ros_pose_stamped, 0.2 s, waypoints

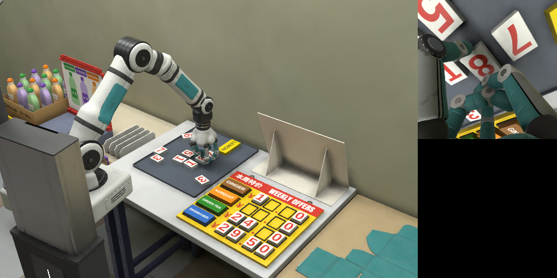R 578 -134 28, 0 0 -100, -20 -98 0, 41, tips 0 -44 146, -14 4 117, 12 17 147, -12 17 147, 20 7 91. Base. Camera -870 -1069 1173, 72 45 -52, 51 -86 -4
pose: {position: {x: 0.5776, y: -0.1341, z: 0.0281}, orientation: {x: -0.995, y: 0.102, z: 0.000, w: 0.000}}
gripper: {position: 0.0412}
thumb: {thumb_x: 0.0000, thumb_y: -0.0443, thumb_z: 0.1459}
index: {index_x: -0.0141, index_y: 0.0040, index_z: 0.1175}
middle: {middle_x: 0.0117, middle_y: 0.0171, middle_z: 0.1474}
ring: {ring_x: -0.0120, ring_y: 0.0170, ring_z: 0.1472}
little: {little_x: 0.0202, little_y: 0.0072, little_z: 0.0913}
base: {forward: 0.0000, left: 0.0000, turn_left: 0.000}

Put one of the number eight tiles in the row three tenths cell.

pose: {position: {x: 0.5625, y: -0.1562, z: 0.0534}, orientation: {x: -0.998, y: 0.063, z: 0.000, w: 0.000}}
gripper: {position: 0.0267}
thumb: {thumb_x: 0.0000, thumb_y: -0.0340, thumb_z: 0.1430}
index: {index_x: -0.0170, index_y: 0.0056, index_z: 0.1132}
middle: {middle_x: 0.0082, middle_y: 0.0102, middle_z: 0.1443}
ring: {ring_x: -0.0090, ring_y: 0.0100, ring_z: 0.1437}
little: {little_x: 0.0202, little_y: 0.0067, little_z: 0.0933}
base: {forward: 0.0001, left: -0.0001, turn_left: 0.000}
